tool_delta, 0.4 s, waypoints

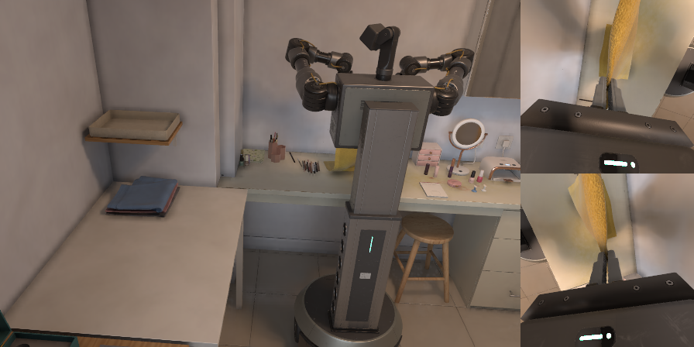R 668 702 2073, -20 93 32, 5 -31 95, 5. L 478 701 2087, 23 93 30, -5 32 -95, 6. Base. Camera 1062, 1 46 89, 100 -3 0

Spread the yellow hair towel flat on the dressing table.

R507537465490499497501 L508462465510500501501 B500500500
